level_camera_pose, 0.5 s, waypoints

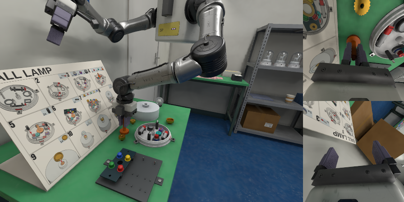R -307 -23 507, -2 76 -65, 63 -50 -60, 94. L -100 328 563, -1 100 0, 94 1 -35, 14. Base. Camera 380, 2 36 93, 100 -7 0
R423494377498576435563450440094 L475582391499600500594501465014 B500500500

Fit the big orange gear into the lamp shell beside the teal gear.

L477577391500600500594500465009
